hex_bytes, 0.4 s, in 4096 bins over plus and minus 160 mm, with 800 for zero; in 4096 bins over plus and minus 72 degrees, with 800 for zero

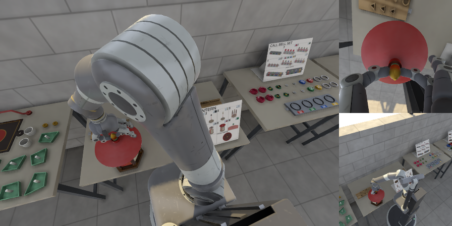R -279 635 308, 1 100 1, 92 -2 40, 21, tips 0 -24 157, 30 95 177, 0 19 159, -30 94 176. Base. Camera 1680, 0 81 58, 100 0 0

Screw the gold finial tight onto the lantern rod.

7F67F98007F87FF800F3880076684D8008008008008FE88F800800800800800800
